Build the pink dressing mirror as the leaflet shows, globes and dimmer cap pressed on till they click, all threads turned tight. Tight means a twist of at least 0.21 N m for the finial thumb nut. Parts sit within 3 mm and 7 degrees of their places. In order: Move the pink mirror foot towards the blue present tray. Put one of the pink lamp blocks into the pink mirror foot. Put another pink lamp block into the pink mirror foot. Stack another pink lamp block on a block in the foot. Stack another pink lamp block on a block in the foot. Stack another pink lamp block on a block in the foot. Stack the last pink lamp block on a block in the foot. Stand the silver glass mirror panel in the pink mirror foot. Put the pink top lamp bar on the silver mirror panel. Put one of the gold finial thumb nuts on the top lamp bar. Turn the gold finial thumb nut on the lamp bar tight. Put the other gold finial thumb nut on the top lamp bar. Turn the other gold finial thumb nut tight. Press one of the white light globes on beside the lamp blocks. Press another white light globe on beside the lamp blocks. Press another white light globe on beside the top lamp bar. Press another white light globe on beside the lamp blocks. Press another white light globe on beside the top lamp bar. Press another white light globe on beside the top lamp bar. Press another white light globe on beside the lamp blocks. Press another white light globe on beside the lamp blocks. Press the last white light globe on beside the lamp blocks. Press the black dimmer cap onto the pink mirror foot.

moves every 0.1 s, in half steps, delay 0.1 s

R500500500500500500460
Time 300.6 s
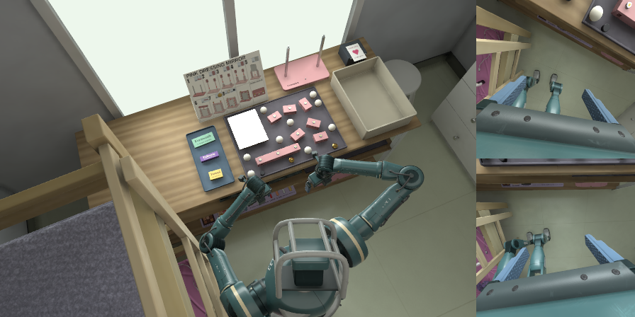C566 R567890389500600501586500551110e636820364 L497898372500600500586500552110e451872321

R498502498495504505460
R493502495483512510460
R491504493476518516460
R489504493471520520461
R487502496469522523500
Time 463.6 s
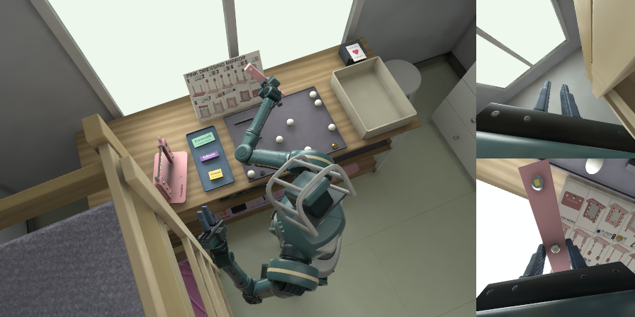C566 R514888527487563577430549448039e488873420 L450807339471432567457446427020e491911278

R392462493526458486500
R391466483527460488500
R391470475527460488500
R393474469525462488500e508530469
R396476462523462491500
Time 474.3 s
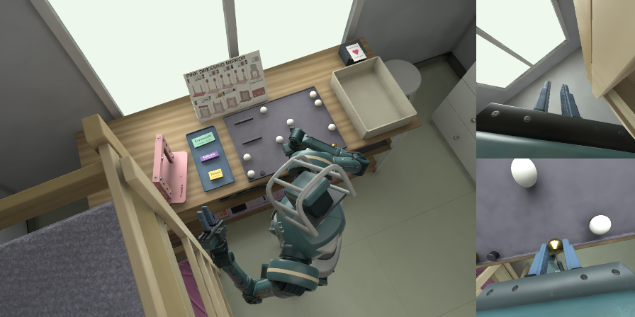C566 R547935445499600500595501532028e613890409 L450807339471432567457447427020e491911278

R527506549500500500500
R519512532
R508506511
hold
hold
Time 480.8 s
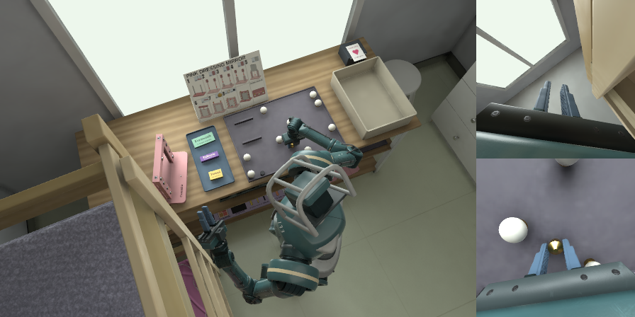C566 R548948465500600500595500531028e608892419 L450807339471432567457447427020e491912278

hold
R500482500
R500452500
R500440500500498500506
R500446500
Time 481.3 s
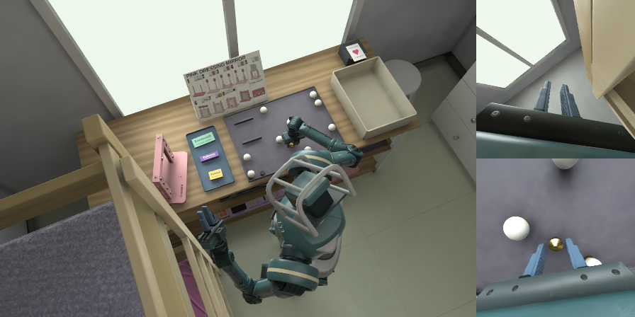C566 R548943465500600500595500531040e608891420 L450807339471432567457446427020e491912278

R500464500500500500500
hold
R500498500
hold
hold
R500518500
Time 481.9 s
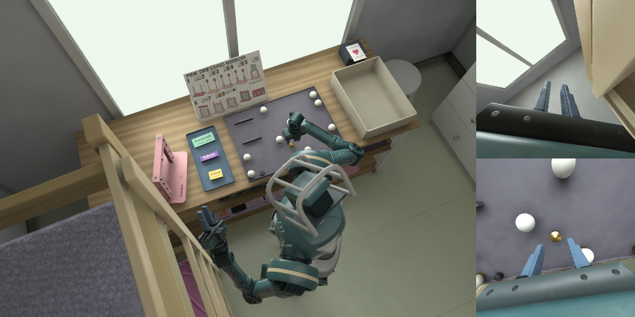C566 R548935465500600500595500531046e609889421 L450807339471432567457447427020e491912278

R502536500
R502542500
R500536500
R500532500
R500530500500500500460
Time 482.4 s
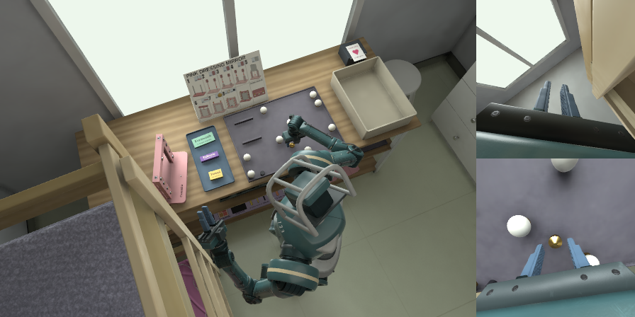C566 R548942465500600500595500531046e608891420 L450807339471432567457446427020e491912278

R500520500500500500460
R500508500500500500460
R500502498500500502463
hold
hold
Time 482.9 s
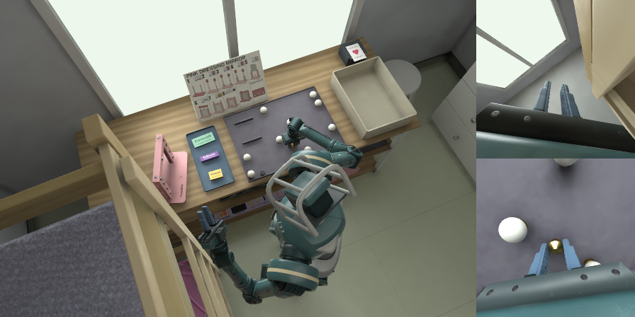C566 R548948465500600500595500531028e608892419 L450807339471432567457447427020e491912278

hold
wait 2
R500466500
R502432502
R520422509
R540436514
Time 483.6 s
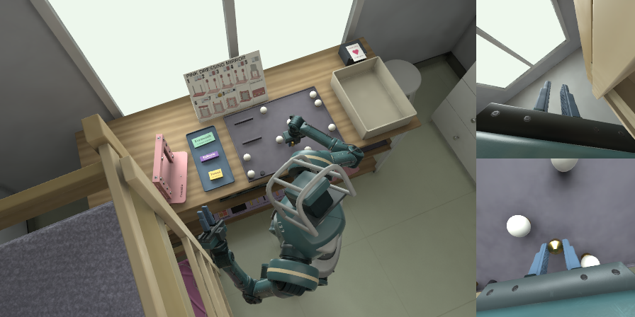C566 R548940465499600500595501531028e609890420 L450807339471432567457446427020e491912278

R553476519
R553514519500498498500
R534518513
hold
hold
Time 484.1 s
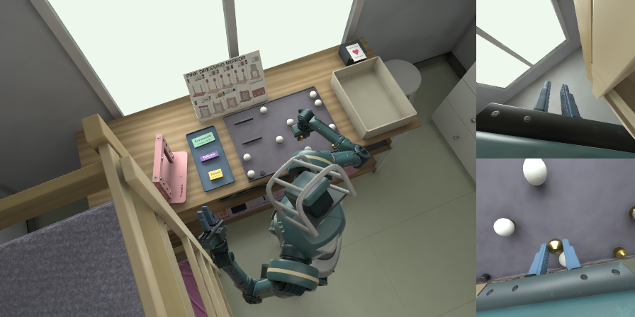C566 R560935469500600500595500532028e614886417 L450807339471432567457446427020e491912278

hold
R498526500
R498548500
R498548500
R500538500
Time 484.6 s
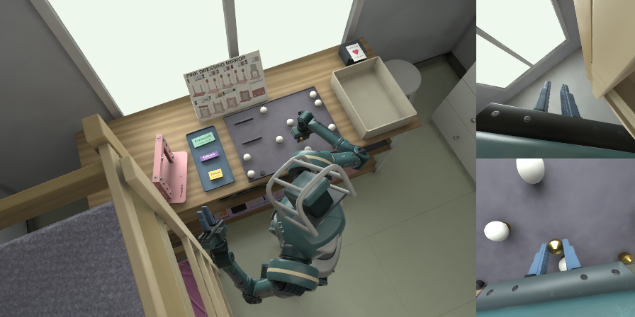C566 R560942469500600500595500532028e613887416 L450807339471432567457446427020e491912278

R500532498500502500500
R500524498
R500514500
hold
hold
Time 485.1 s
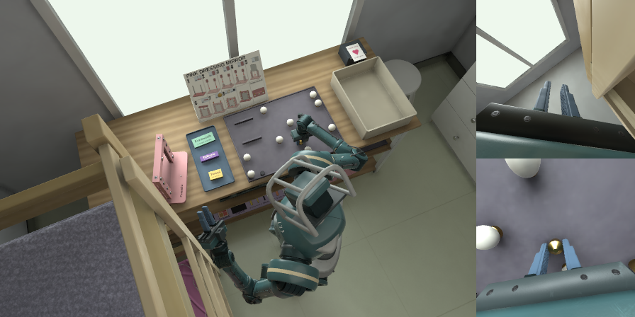C566 R559948469500600500595500531028e612889415 L450807339471431567457447427020e491911278

hold
R500504500500500502512
hold
R500502502500500500500
hold
R500482500
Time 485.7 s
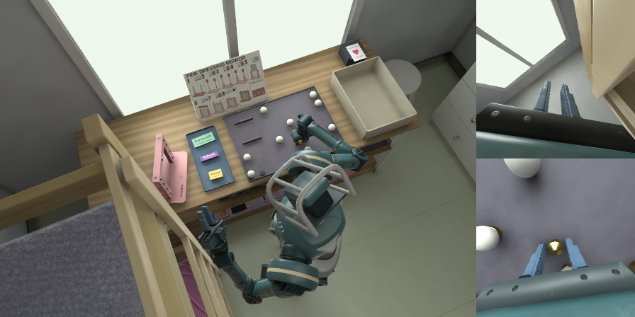C566 R559948469500600500595500531040e612890414 L450807339471432567457446427020e491912278

R500454500
R500440500500500500506e512478512
R500446500
R500464500
R500484500
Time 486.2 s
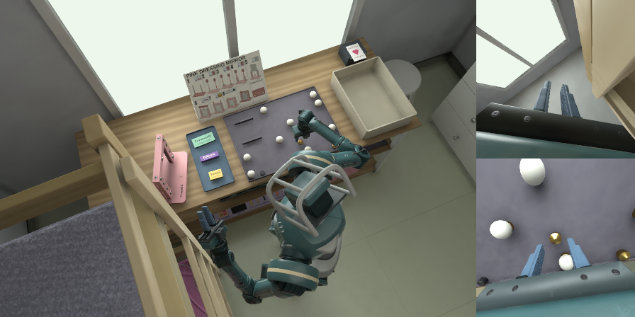C566 R559936469500600500595500531046e614886416 L450807339471432567457447427020e491911278

hold
hold
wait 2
R500520500
R500538500
R500540500
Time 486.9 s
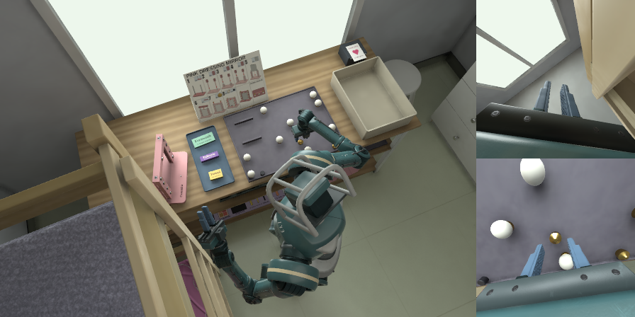C566 R560938469500600500595500531046e614886417 L450807339471432567457447427020e491911278

R500534500
R500532500
R500530498500500500460
R500520500500500500460
R500510500500500500460
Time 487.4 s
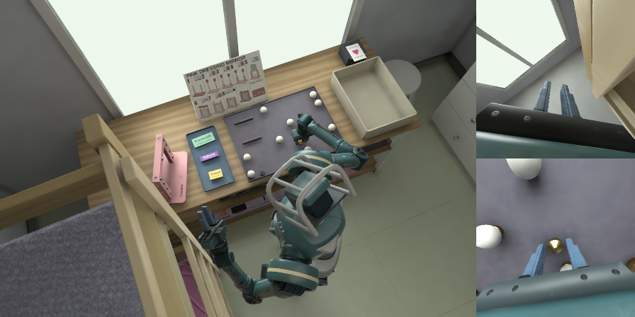C566 R559947469500600500595500531036e612888415 L450807339471432567457446427020e491911278

hold
hold
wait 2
R500466500
R498432498
R481422493
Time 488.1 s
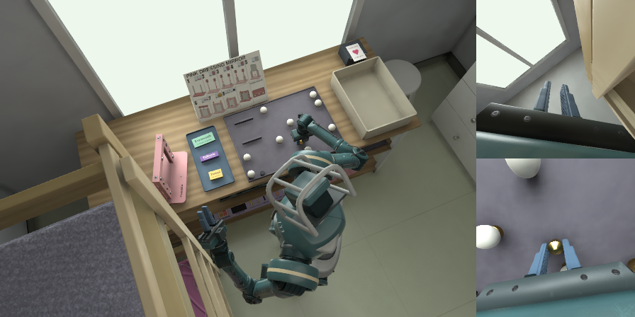C566 R559945469500600500595500531028e613888415 L450807339471432567457446427020e491912278

R460436488
R445476484
R445514484
R466518489
hold
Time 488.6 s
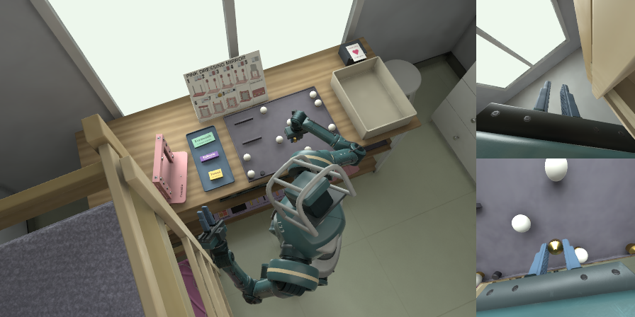C566 R549934465500600500595500531028e610888421 L450807339471432567457447427020e491912278

hold
R500500500
R500504500
R500524500500498500500
R500544500
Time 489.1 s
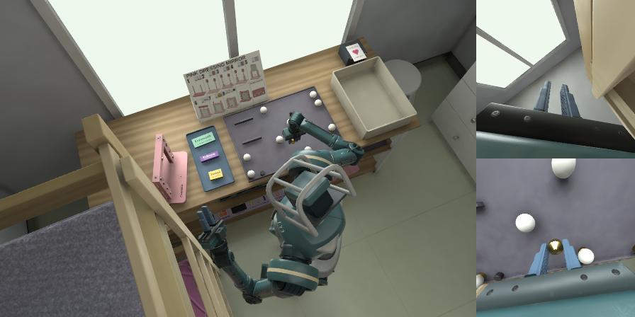C566 R548935465500600500595500531028e609889422 L450807339471432567457447427020e491911278

R500546502
R500538502
R500530500
R500524498
R500514500
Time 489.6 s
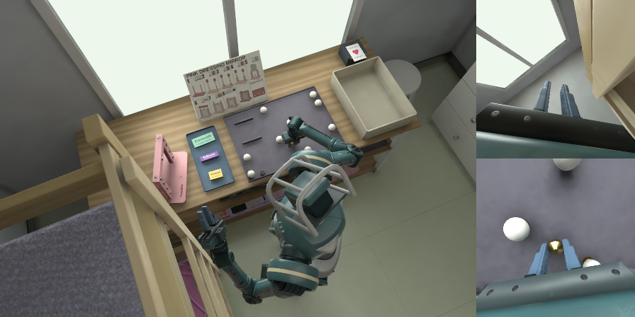C566 R548945465500600500595500532028e608891420 L450807339471432567457446427020e491911278

R500504500
hold
hold
R500502500500500500512
hold
hold
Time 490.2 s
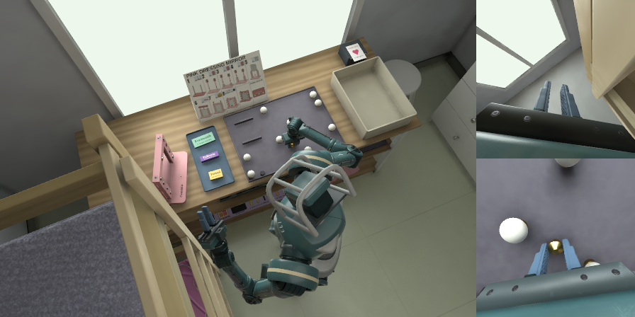C566 R548948465500600500595500532030e608891420 L450807339471432567457447427020e491911278

hold
R500482500
R500454500
R500440500500500500506
R500446500
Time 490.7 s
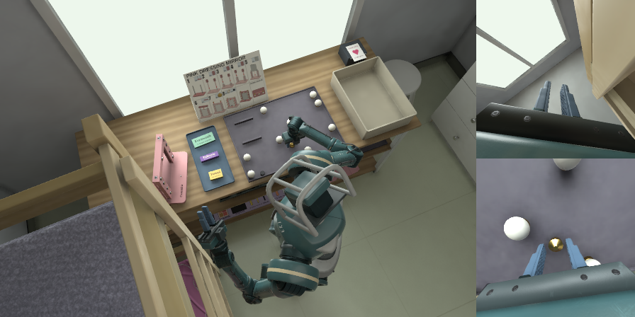C566 R548943465500600500595500532040e608891420 L450807339471432567457446427020e491911278

R502464500
R500484500
hold
hold
hold
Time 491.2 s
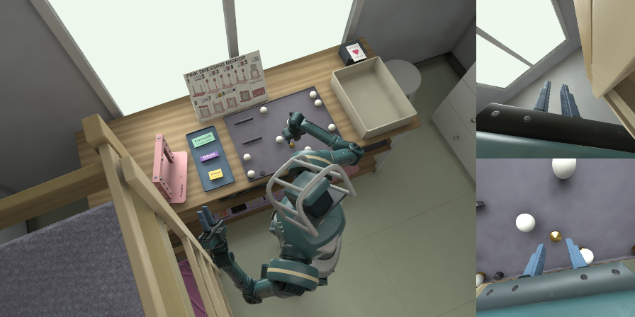C566 R548935465500600500595500532045e609889422 L450807339471432567457447427020e491911278

hold
hold
R502520500
R502538500
R502540500500502500500
R500536500
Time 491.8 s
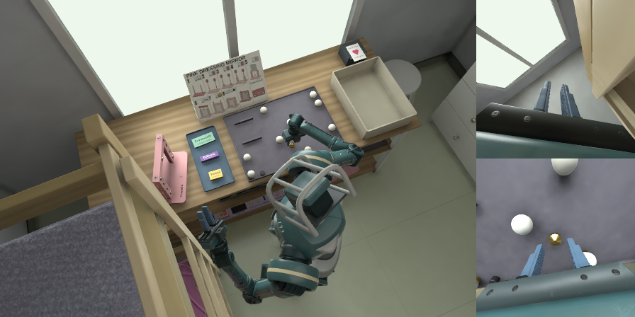C566 R548940465500600500595500532046e609890421 L450807339471432567457446427020e491911278

R500534500
R500530500502500500460
R500518500502500500460
R500508500500500500460
hold
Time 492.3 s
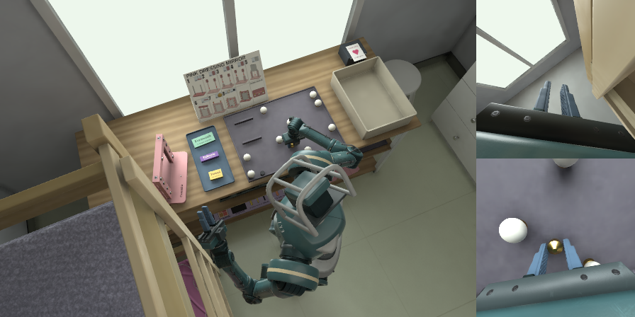C566 R548947465500600501595500531028e608892419 L450807339471432567457447427020e491911278

hold
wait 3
R500468498
R504434499e512478512
R521422507
R538434515
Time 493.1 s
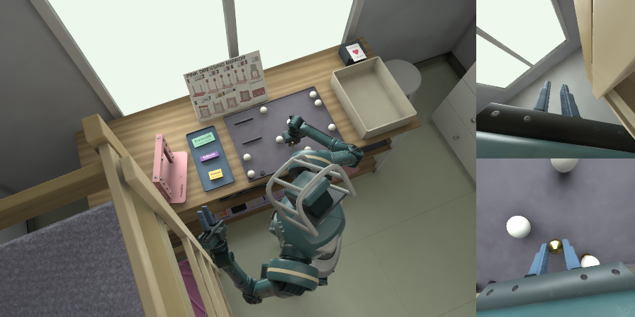C566 R548940465500600500595500531028e609890420 L450807339471432567457447427020e491911278

R551474519
R553514519
R534520511
R511506505
R502500502
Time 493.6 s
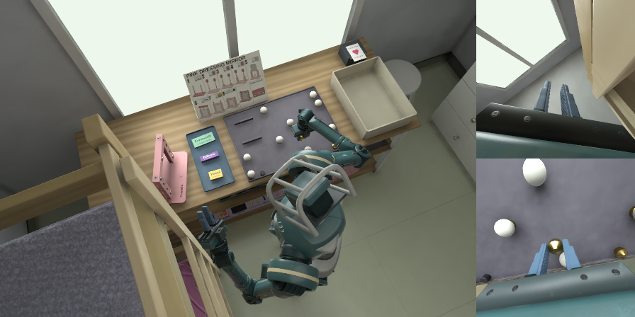C566 R559935469500600500595500531028e614885417 L450807339471432567457446427020e491911278

hold
R500504500
R500524498500498500500
R498544500
R498546500
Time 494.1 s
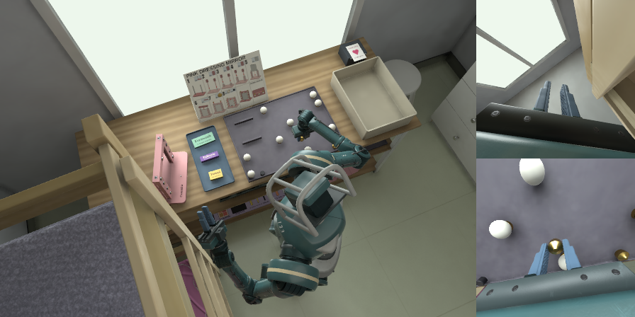C566 R560939469500600500595500532028e614886417 L450807339471432567457446427020e491911278

R500538500
R500530500
R500522500
R500514500
hold
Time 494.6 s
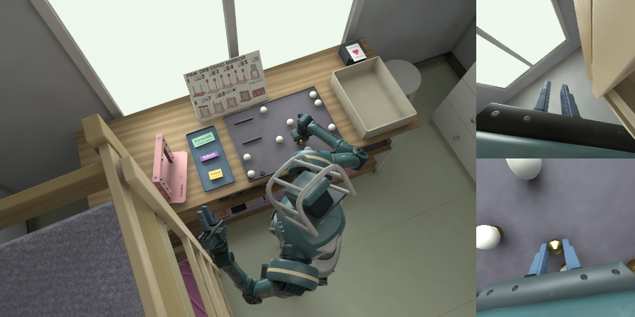C566 R560947469500600500595500532028e612888415 L450807339471432567457446427020e491911278

R500502500
hold
R500502500500500500512
hold
hold
hold
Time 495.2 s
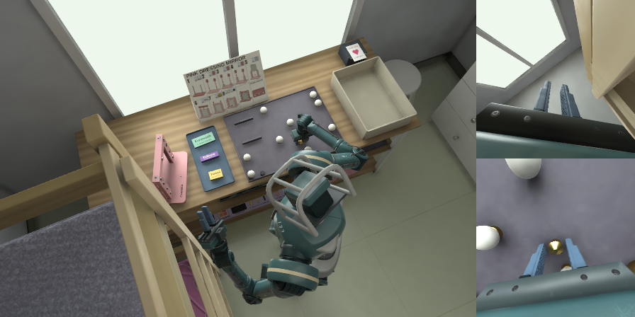C566 R560948469500600500595500532040e612888415 L450807339471432567457446427020e491911278

R500494500
R500470500
R500444500500500500506
R500442498
R500454498
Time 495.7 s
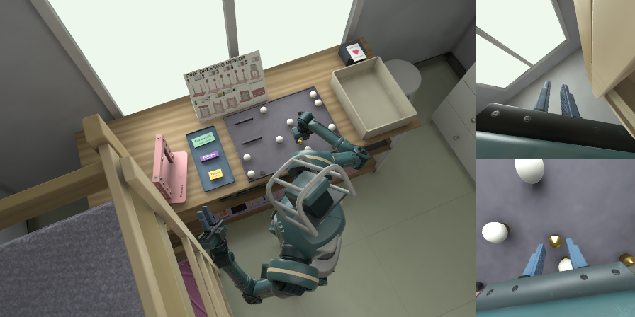C566 R560940469500600500595500532045e613887416 L450807339471432567457447427020e491911278

R500474500
hold
hold
hold
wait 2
R502520500
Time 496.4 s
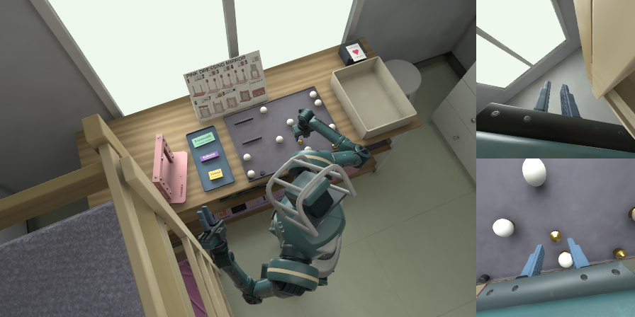C566 R560935469500600500595500532046e614885417 L450807339471432567457447427020e491911278

R502538500500502500500
R500540500
R500536502
R500532500
R500530500500500500460
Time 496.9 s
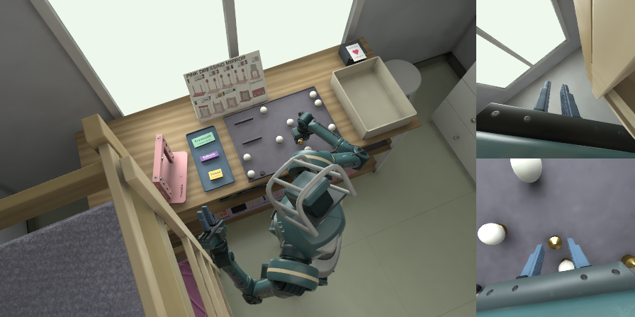C566 R560944469500600500595500531046e613887415 L450807339471432567457446427020e491911278

R500520500500500500460
R500508500500500500460
R500502500500500500465
hold
hold
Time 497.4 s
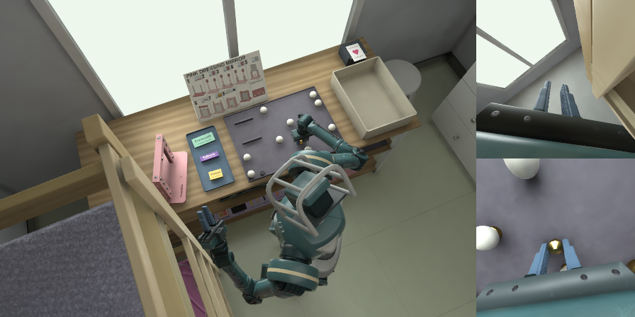C566 R560948469500600500595500531028e612889415 L450807339471432567457447427020e491911278

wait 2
R500466500
R496432499
R479422491
R460436486
R445476484
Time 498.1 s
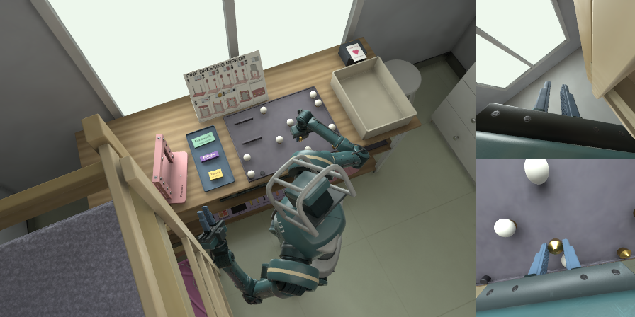C566 R557934468500600500595500531028e613886417 L450807339471432567457447427020e491911278

R445512484
R466518489
hold
hold
R500500500
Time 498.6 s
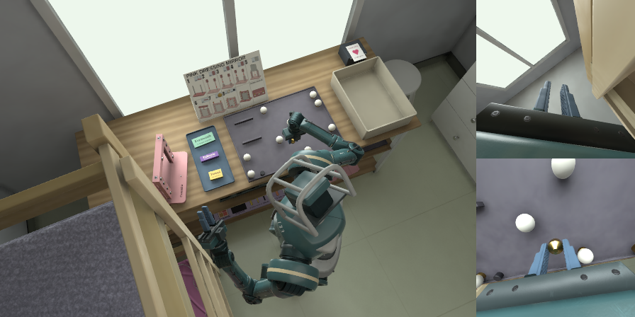C566 R548935465500600500595500531028e609889422 L450807339471432567457447427020e491911278

R500504500
R500524500
R500544500e501504494
R500546500
R500538500
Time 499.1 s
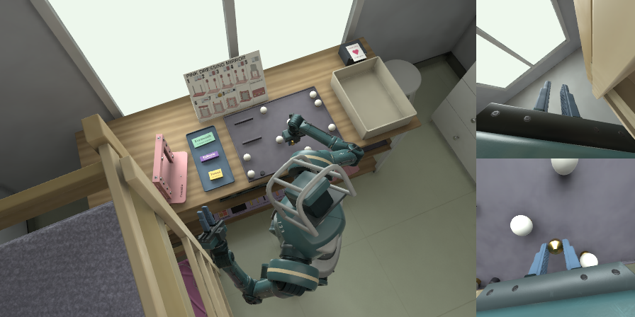C566 R548941465500600500595500531028e609890421 L450807339471432567457446427020e491911278

R500532500
R500524500
R500512500
R500504500
hold
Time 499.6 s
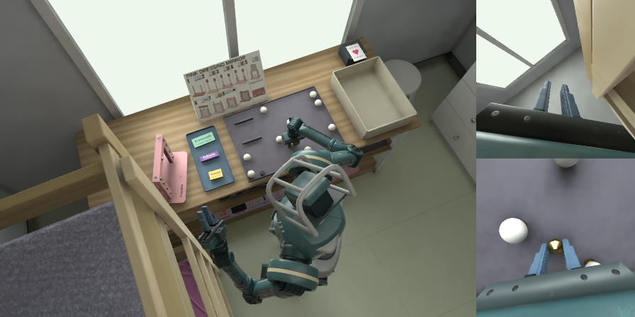C566 R548948465500600500595500531028e608891420 L450807339471432567457447427020e491911278

hold
R500502500500500502512
hold
R500502500500500500500
hold
R500486500
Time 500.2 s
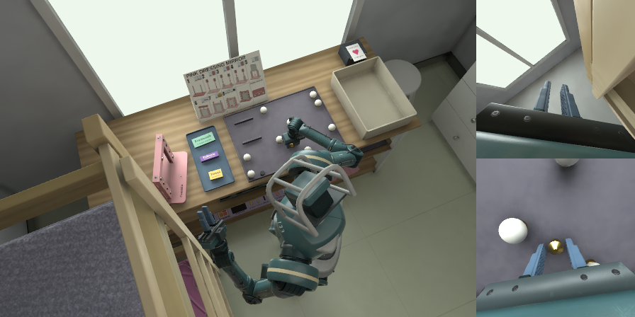C566 R548948465500600500595500532040e608891419 L450807339471432567457446427020e491911278

R500462500
R500446500
R500442500
R500456500
R500480500
